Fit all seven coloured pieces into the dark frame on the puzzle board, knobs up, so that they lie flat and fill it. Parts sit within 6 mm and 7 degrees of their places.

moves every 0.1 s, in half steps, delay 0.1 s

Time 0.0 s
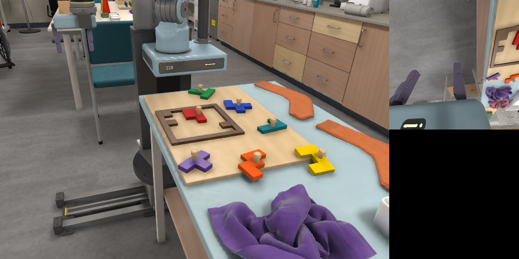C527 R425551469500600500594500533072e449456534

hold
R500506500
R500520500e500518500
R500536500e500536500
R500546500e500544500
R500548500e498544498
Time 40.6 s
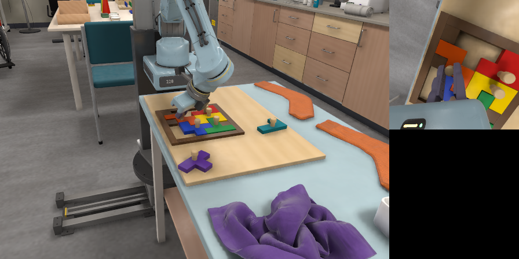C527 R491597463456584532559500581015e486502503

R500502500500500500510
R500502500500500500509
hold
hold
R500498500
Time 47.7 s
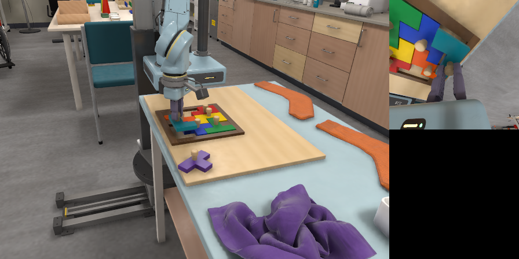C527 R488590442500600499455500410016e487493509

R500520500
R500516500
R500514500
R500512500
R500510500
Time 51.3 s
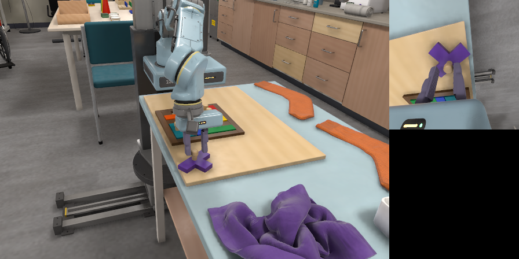C527 R499596406506598483406500467030e493529494

hold
hold
R500502500500500500470
hold
hold
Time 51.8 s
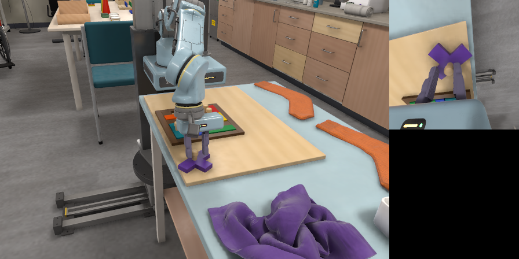C527 R500597406505598483406500467030e494529494

hold
hold
hold
hold
hold
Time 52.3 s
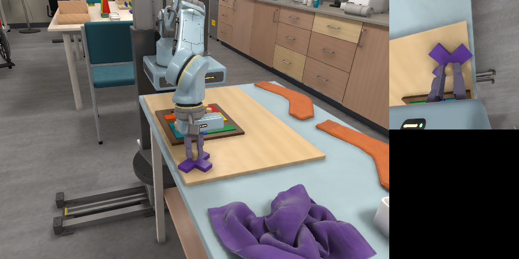C527 R500597406506598483406500467016e494530494

R499488504
R498474510500502500500
R497456528500506500500
R495446548500512500500e510396536
R494450566500516500500e512388547
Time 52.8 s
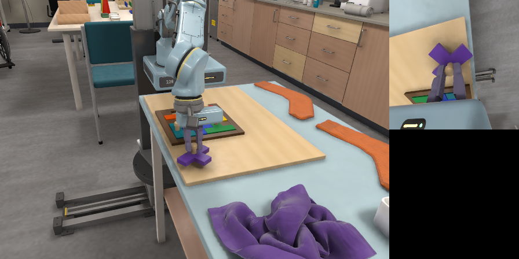C527 R499592409505598483405500469015e495522497

R492470578500516500500
R491486586500518500500
R487492595502522500500
R485498605502524500500
R486500611502524500500
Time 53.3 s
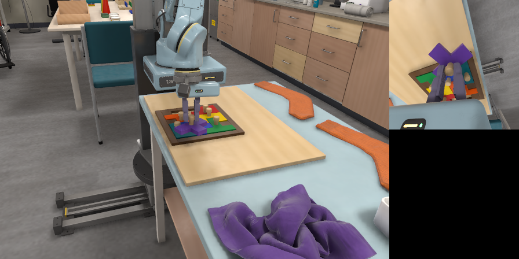C527 R497584431502598482401500485015e499494511

R487500609502524500500e526442559
R487502607502524500500e538454560
R487502609500524500500e544460561
R487502605500524500500e535464557
R488504591502522500500e524472547
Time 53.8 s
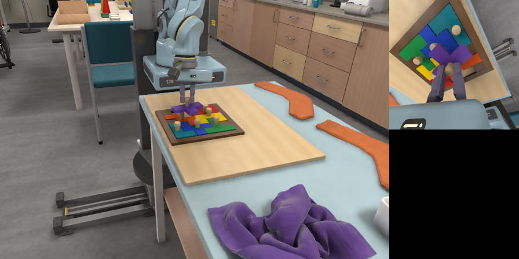C527 R493585461499598482400500509015e507478528

R491508572502516500500e520484534
R494510546502510500500
R496512520
R499508506500502500500
hold
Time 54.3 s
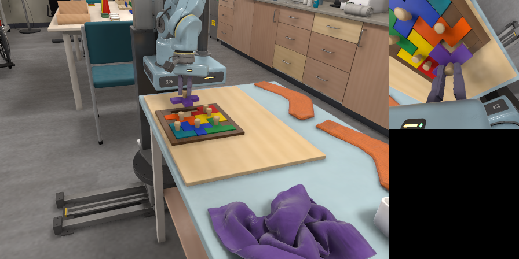C527 R491587478496598483402500522015e511474536

hold
R500510500
R502520500
R502528500
R500530500
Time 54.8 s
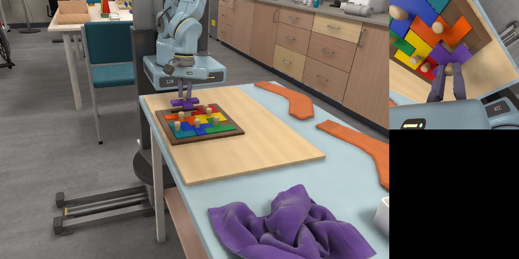C527 R491589478496598483402500522015e511475534

R498524498
R500518500
R500514500
R500514500
R500514500
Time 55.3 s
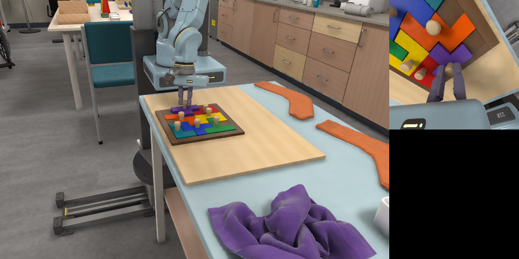C527 R491595478496598483402500522015e510478530

R500510500
R498506500
R500502500
hold
hold
R500502500500500500510
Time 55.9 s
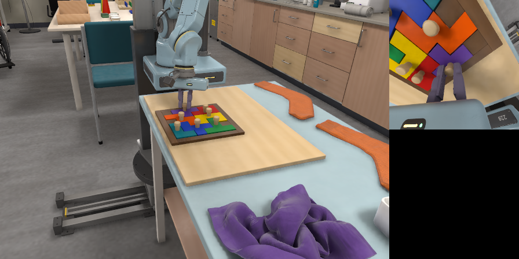C527 R491598478496598483402500522015e509479528

R500502500500500500509
hold
hold
R498496500
R496488501
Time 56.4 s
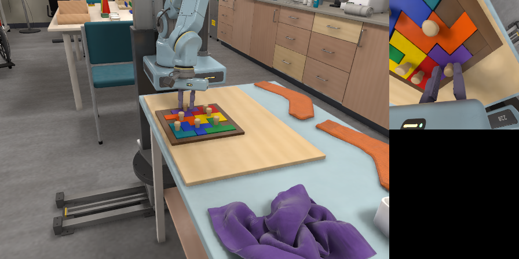C527 R491598478496598483402500522025e509479528

R496476501
R498460502
R500448500
R500442500
R500440498500500500520
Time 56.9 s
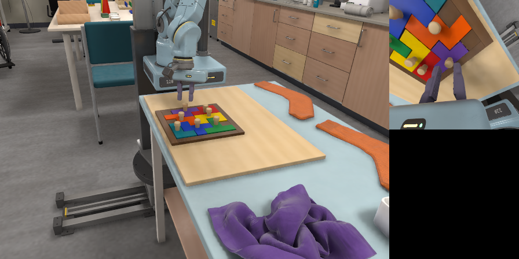C527 R490590478496598483402500522025e511475534

R500446500
R500456500
R500470500
R500482500
hold
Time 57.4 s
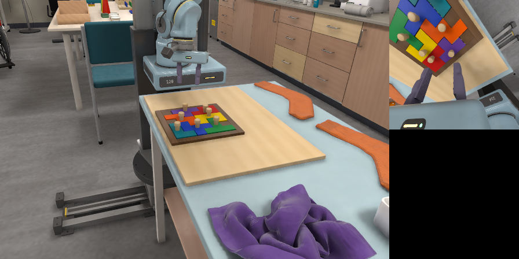C527 R490576478496598483402500522045e511470543

hold
hold
hold
hold
hold
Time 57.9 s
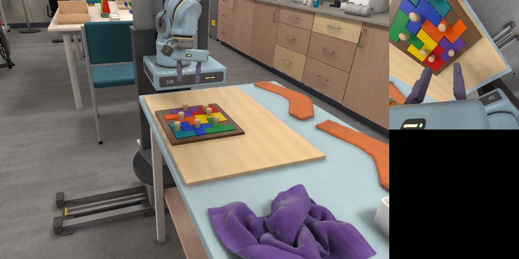C527 R490575478496598483402500522045e512469543

hold
hold
hold
hold
hold
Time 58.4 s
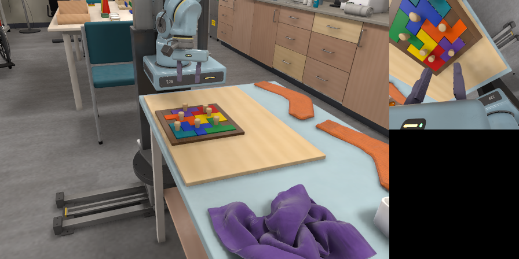C527 R490575478496598483402500522045e512469543

done
